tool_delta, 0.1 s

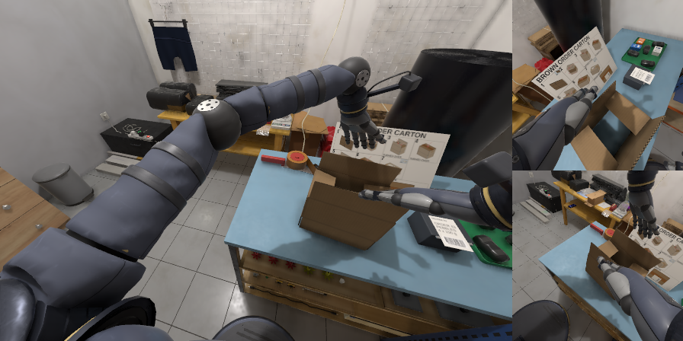R 248 310 154, -32 92 -23, 1 24 97, 27, tips 55 104 75, 26 141 101, 4 151 105, -17 145 97, -40 122 85. L 293 305 381, 2 88 -47, -69 -33 -64, 31, tips 55 -104 74, 27 -143 97, 4 -155 100, -17 -145 98, -40 -122 86. Base. Head 17 43. Camera 1398, 0 68 73, 100 0 0

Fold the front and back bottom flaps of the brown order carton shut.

R497499499501499497500t500500500i500502497m500503496r500500500 L499502501501501497500t500500500i500501501m500500500r500500500 B500500500 E500500
